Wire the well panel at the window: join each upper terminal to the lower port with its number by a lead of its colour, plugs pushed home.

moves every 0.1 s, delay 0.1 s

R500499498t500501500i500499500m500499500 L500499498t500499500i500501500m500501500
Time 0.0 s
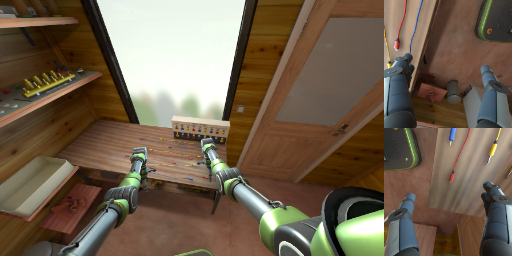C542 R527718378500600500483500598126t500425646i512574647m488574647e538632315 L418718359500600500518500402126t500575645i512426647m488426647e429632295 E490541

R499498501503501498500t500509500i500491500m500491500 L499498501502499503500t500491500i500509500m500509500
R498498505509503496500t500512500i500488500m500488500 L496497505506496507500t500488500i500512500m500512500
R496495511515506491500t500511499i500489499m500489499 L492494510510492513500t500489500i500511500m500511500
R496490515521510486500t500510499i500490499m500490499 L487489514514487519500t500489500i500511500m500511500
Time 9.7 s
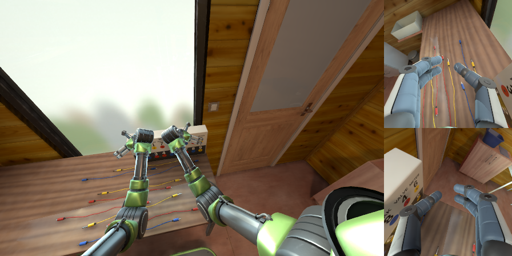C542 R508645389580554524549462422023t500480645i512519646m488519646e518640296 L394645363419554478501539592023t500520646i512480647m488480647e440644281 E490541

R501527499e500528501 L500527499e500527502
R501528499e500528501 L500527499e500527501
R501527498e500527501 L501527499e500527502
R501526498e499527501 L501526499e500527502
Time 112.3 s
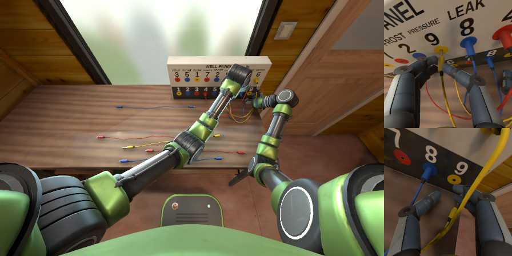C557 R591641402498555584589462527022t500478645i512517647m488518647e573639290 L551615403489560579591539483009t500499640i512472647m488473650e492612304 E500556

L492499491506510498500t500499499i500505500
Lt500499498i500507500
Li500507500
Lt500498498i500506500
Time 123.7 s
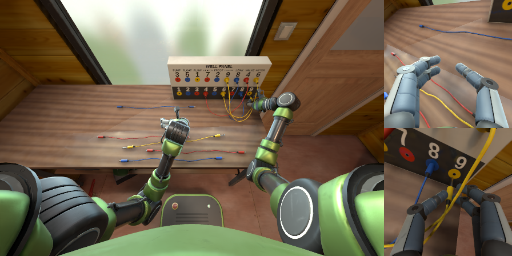C557 R591639398501555584589462524010t500492645i512524646m488513647e572642287 L465634354441554560581538545029t500524645i512478646m488478646e449653257 E500556

R500499510
R499499511
R499499511
R499499508
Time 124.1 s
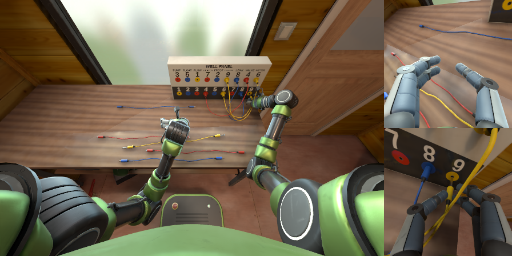C557 R592639401504556582590463521010t500492645i512524646m488513647e572640289 L465634354441554560581538545029t500524645i512478646m488478646e449653257 E500556

hold
hold
hold
hold
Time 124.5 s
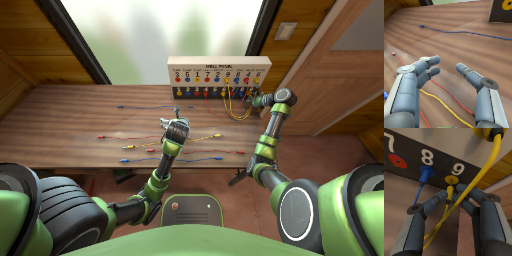C557 R591639404504556582590463521010t500492645i512524646m488513647e573640291 L465634354441554560581538545029t500524645i512478646m488478646e449653257 E500556

R499499503
R499499505
R499499505
hold
hold
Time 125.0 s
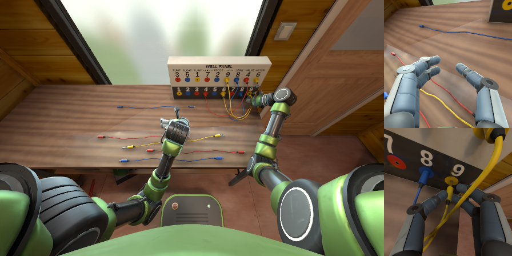C557 R592639405504557582590463521010t500491645i512524646m488512647e573639292 L465634354441554560581538545029t500524645i512478646m488478646e449653257 E500556

hold
Rt500505498m500490496
R499499500t500501500m500500501
R500500496501498500500t500499500i500502500m500502500
R500502492502497500500t500497500i500503500m500503500
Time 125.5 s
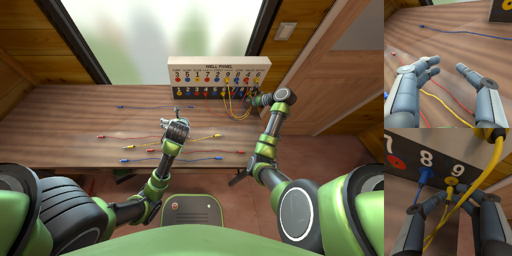C557 R592639405504557582590463521011t500490645i512524646m488513647e573639292 L465634354441554560581538545029t500524645i512478646m488478646e449653257 E500556

R500503488502496500500i500501500
R500503487502496500500i500498500
R500501490t500494500i500496500m500502499
Ri500494500
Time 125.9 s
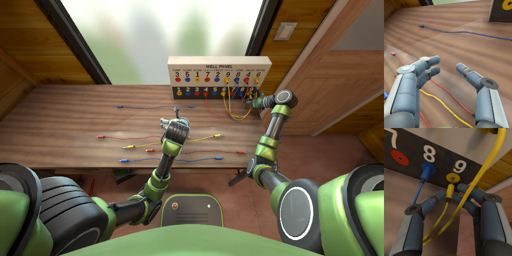C557 R592640402501555583590462523016t500488645i512526646m488516647e573640289 L465634354441555560581538545029t500524645i512478646m488478646e449653257 E500556

Ri500494500
Ri500494500
hold
hold
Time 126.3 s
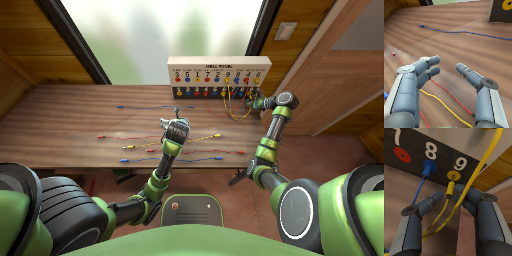C557 R592641401500555584589462524019t500482645i512519646m488517647e573641288 L465634354441554560581538545029t500524645i512478646m488478646e449653257 E500556

R500500498t500505500i500495500m500495500
R500501497
Rt500505500i500495500m500495500
Rt500505500i500495500m500495500
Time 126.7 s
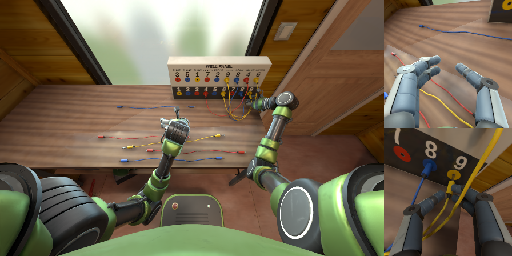C557 R592641400500555584589462524010t500486645i512514646m488513647e573641288 L465634354441554560581538545029t500524645i512478646m488478646e449653257 E500556

Rt500505500i500495500m500495500
R499499499t500505500i500495500m500495500
Rt500505500i500501500m500495500
R499498500t500503499i500498499m500497499
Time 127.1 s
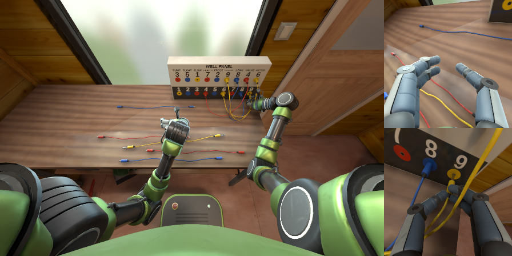C557 R592641400500555584589462524001t500491646i512509647m488509647e573641288 L465634354441554560581538545029t500524645i512478646m488478646e449653257 E500556

R498497501t500511495i500491497m500490496
R498495502t500514493i500488496m500488495
R498496504t500512494i500491497m500489495
R498496505t500513494i500493497m500487494
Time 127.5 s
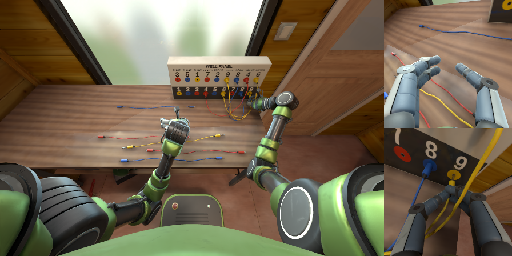C557 R592641401500555584589462524000t500494645i512503645m488509647e573641288 L465634354441554560581538545029t500524645i512478646m488478646e449653257 E500556

R498498508t500514492i500493496m500485493
R498498510t500516491i500491495m500483492
R498498514t500518490i500490495m500481491
R498498515t500519489i500488494m500480490
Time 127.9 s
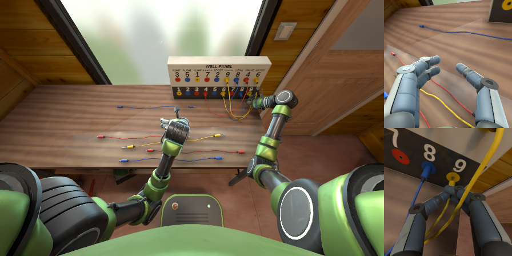C557 R592641403501555583589462524000t500496644i512501644m488509647e573640290 L465634354441554560581538545029t500524645i512478646m488478646e449653257 E500556

R498497519
R498498522
R498498522
hold
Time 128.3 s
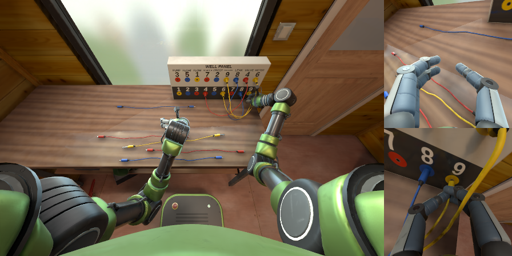C556 R592640407501556583590463524000t500495643i512500644m488508647e574639293 L465634355441554560581538545029t500524645i512478646m488478646e449653259 E500556

hold
hold
R498498506
R498498502
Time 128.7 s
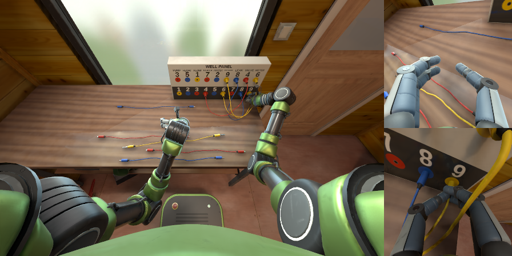C556 R592641407501556583590463524000t500495643i512500643m488508646e574638294 L465634355441554560581538545029t500524645i512478646m488478646e449653258 E500556

R498498499
R498498497
R498498497
hold
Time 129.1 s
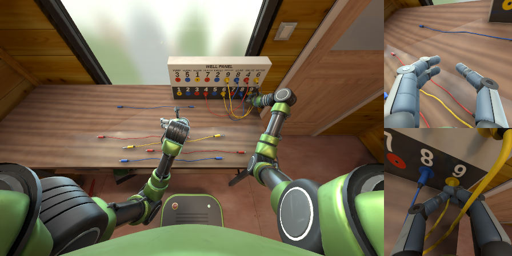C557 R592641405501555583590462524000t500496643i512500644m488509647e573639292 L465634354441555560581538545029t500524645i512478646m488478646e449653257 E500556

L499499498
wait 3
Rt500515492i500493496m500483492
Rt500502498i500504500m500494496
Rt500486502i500517503m500508499
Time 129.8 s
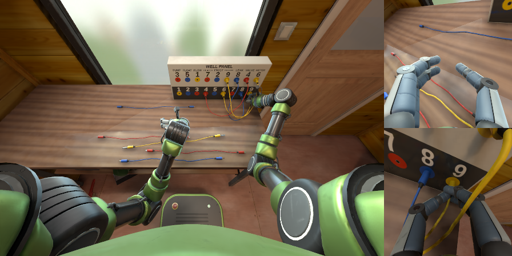C557 R591640405501555584589462524000t500496643i512501644m488509647e573639291 L465634354441554560581538545029t500524645i512478646m488478646e449653257 E500556

Rt500481502i500520502m500513499
Rt500480502i500516502m500513500
Rt500490501i500509501
Rt500497500m500503500
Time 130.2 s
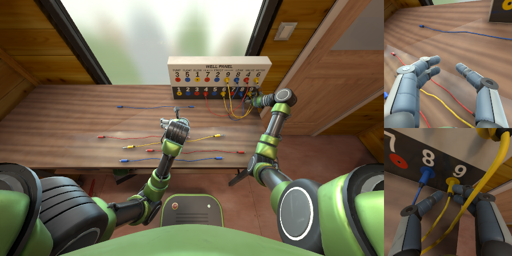C557 R591640405500555584589462524023t500479645i512518646m488520646e574639291 L465634354441554560581538545029t500524645i512478646m488478646e449653257 E500556

Rt500501500
R499499498m500499500
R499499496
R500497492
R501494488
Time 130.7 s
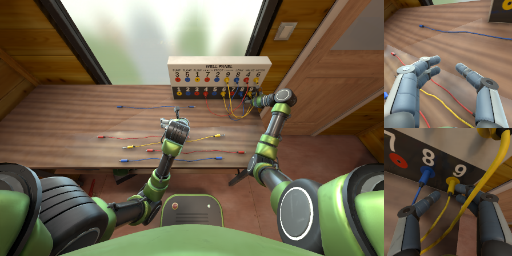C557 R591640405500555584589462524028t500477645i512522647m488522646e574639291 L465634354441554560581538545029t500524645i512478646m488478646e449653257 E500556

R504489482
R508483475
R511476468
R512470461
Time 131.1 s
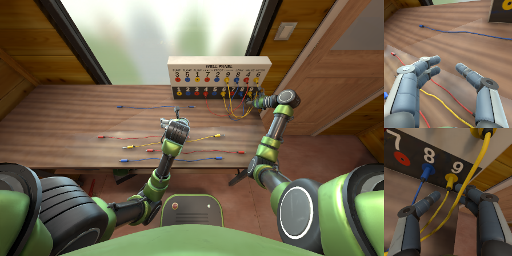C557 R593638400500555584589462524028t500477645i512522647m488522646e574640289 L465634354441554560581538545029t500524645i512478646m488478646e449653257 E500556

R509466456
R505465452
R497468453
R493477464501500500500
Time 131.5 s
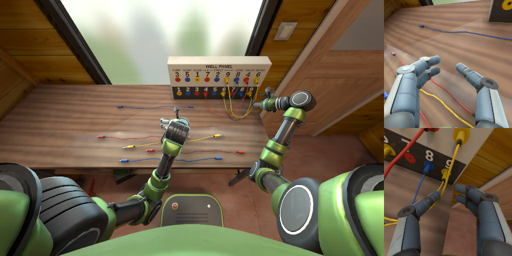C557 R596628387500555584589462524028t500477645i512522647m488522646e576642285 L465634354441554560581538545029t500524645i512478646m488478646e449653257 E500556

R493487478
hold
hold
hold
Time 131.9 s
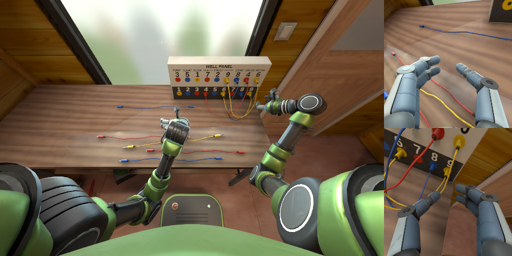C557 R595622378501554584589462524028t500477645i512522647m488522646e575644282 L465634354441554560581538545029t500524645i512478646m488478646e449653257 E500556

hold
R500497488501503498500 L499500503500499500500
R498495478502508497500 L498501507
R481493475500517497500 L496504506499498501500
R459490480498526499500 L494507503
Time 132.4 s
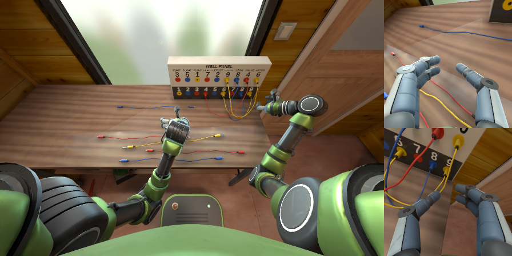C557 R595622375504553584590461521028t500477645i512522647m488522646e574645279 L465635355441554559580538545029t500524645i512478646m488478646e449653258 E500556

R436486490498531502500 L494511503499498501500
R423482498499533506500 L495513507499498500500
R418480504501532510500 L497514517499497501500
R417479507503531514500 L499514527498496501500
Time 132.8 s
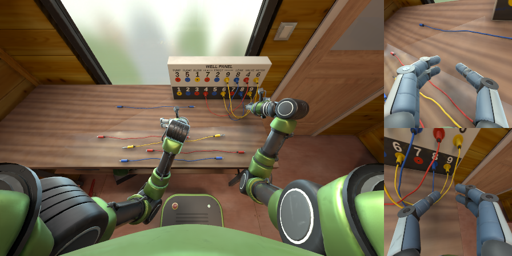C557 R579618372529555578592461494028t500477645i512522647m488522646e562648276 L464638357439555557579540547029t500524645i512478646m488478646e449653258 E500556

R416481507504531517500 L498514540498495501500
R415484506505530519500 L494513550497493501500
R415491504506529520500 L486512561497491501500
R416497503506528519500 L478511568497489502500
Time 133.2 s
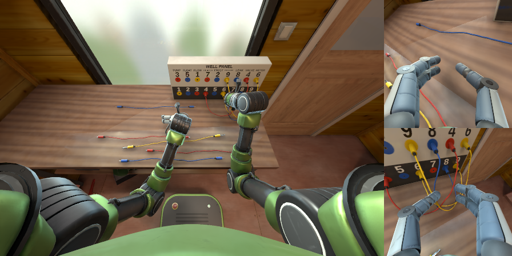C557 R553613374545559567589477461028t500477645i512522647m488522646e548647281 L463642368435555552576542550029t500524645i512478646m488478646e452651266 E500556

R420505502505525517500 L467509571497488502500
R426510502504523514500 L457506569497487501500
R433517502502519510500 L447503564497486501500
R439522503501517507500 L438500556497485500500
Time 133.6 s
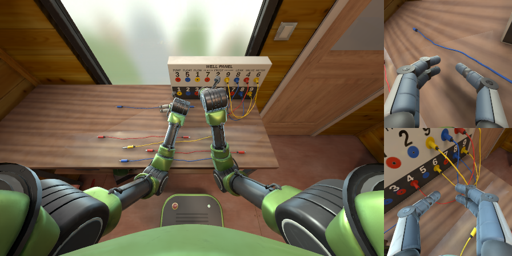C557 R528613375551565556576496435028t500477645i512522647m488522646e534644283 L454646389428555541568546558029t500524645i512478646m488478646e456645283 E500556

R446527506500514503500 L431498547498485500500
R451529508499512501500 L425497539499485500500
R456532511498510498500 L421497530500486500500
R460533514497509496500 L418496523500486500500
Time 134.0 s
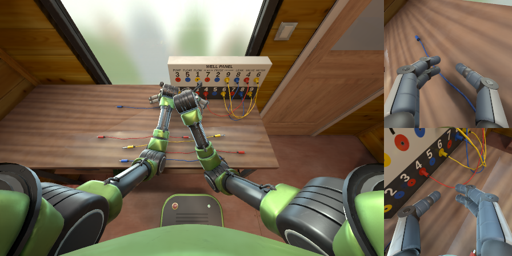C557 R509621377557568546563500423028t500477645i512522647m488522646e525641284 L433646406422556526557548567029t500524645i512478646m488478646e452636300 E500556

R465536517496508494500 L417496515501486500500
R469537520495507492500 L417496507501486500500
R473538525493507490500 L417498498503486500500
R478538529491507488500 L419499490504486500500
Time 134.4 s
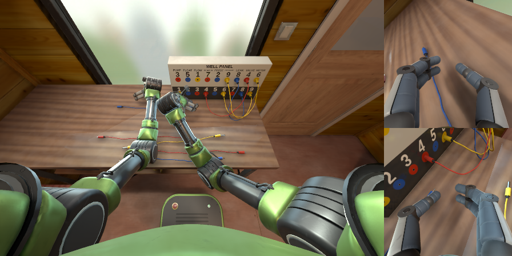C557 R498633382565566538555493417028t500477645i512522647m488522646e518637287 L407645412418556513545548575029t500524645i512478646m488478646e443630308 E500556

R486535534488507487500 L429501480506487501500
R496531536487507487500 L443504472507490501500
R505523533487506488500 L465506468508493502500
R511515526488504490500 L483506469507496501500
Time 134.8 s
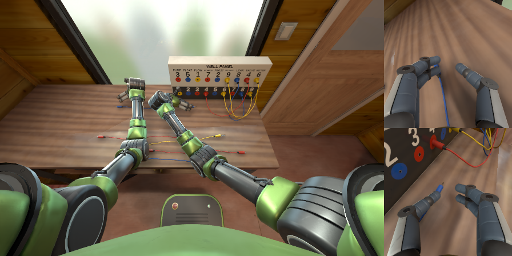C557 R492644392577559524546475415028t500477645i512522647m488522646e510625297 L383646407417556504534543583029t500524645i512478646m488478646e434630307 E500556

R510507516492503494500 L495504478505498501500
R507503507
R503500502498500500500
R502500500
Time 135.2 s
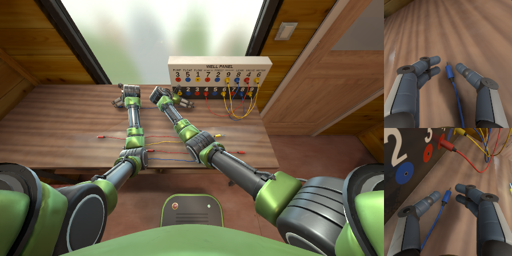C557 R495648399583554514539463416028t500477645i512522647m488522646e507615306 L379648400417555505531538587029t500524645i512478646m488478646e433636300 E500556

hold
R501499499500500500500
hold
hold
hold
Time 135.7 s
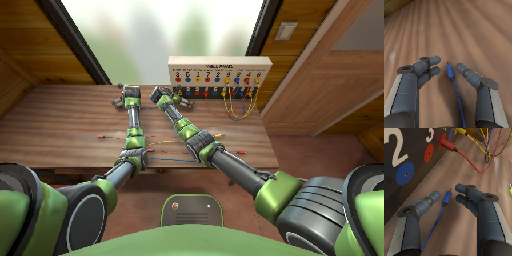C557 R495648399583554514539462416028t500477645i512522647m488522646e507614306 L379648400416555505530538587029t500524645i512478646m488478646e433636299 E500556

hold
hold
R502499498
R503499498 L502498499
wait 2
